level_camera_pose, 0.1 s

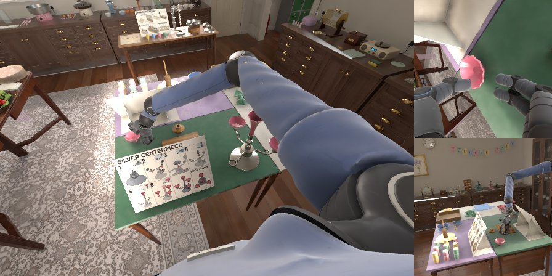R -437 795 699, -50 82 29, 71 58 -41, 44, tips 0 -34 159, 15 32 160, -15 33 160. Base. Head -24 49. Camera 882, -1 76 65, 100 1 0
R391699425450582529571558459044t500500500i500500500m500500500 B500500500 E500500

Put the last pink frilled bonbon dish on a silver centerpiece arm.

R389701425449581529570559460044t500500501i500499500
